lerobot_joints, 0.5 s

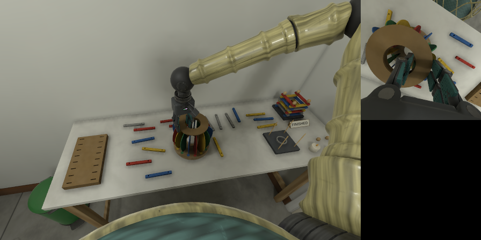R joints 123 42 48 124 -79 -63 65, 599 -160 181, 0 -1 -100, -9 100 -1, 45. Torso joints 660. Base. Camera 127 -21 728, 66 -18 -73, -26 -97 0
{"j1.pos": 123.3, "j2.pos": 41.9, "j3.pos": 48.2, "j4.pos": 124.4, "j5.pos": -78.8, "j6.pos": -63.0, "j7.pos": 65.4, "grip.pos": 40, "t1.pos": 659.7, "forward.pos": 0.0, "left.pos": 0.0, "turn_left.pos": 0.0}

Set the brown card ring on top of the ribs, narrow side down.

{"j1.pos": 122.2, "j2.pos": 42.3, "j3.pos": 49.1, "j4.pos": 124.3, "j5.pos": -79.5, "j6.pos": -63.5, "j7.pos": 65.7, "grip.pos": 32, "t1.pos": 660.5, "forward.pos": 0.0, "left.pos": 0.0, "turn_left.pos": 0.0}
